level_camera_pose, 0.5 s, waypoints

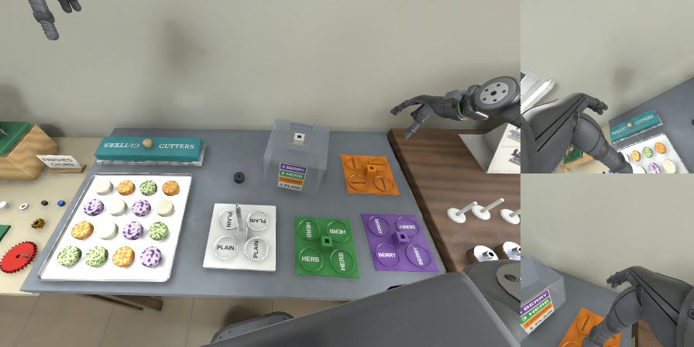R 385 418 483, -47 88 3, 6 0 100, 81, tips 13 -11 103, 20 89 104, 5 90 105, -8 33 56, -18 33 50. L -275 123 362, 0 100 0, 24 0 -97, 81, tips 13 11 103, 20 -89 104, 5 -90 105, -8 -34 56, -18 -33 50. Base. Camera 655, 0 80 60, 100 0 0
R596605371453588503506500600081t500500500i500500500m500500500r500500500l500500500 L431531340500600500524500403081t500500500i500500500m500500500r500500500l500500500 B500500500

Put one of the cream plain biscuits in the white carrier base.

R596604371r500500499 L426541342500600500525500403077t500495501i500506501m500505500
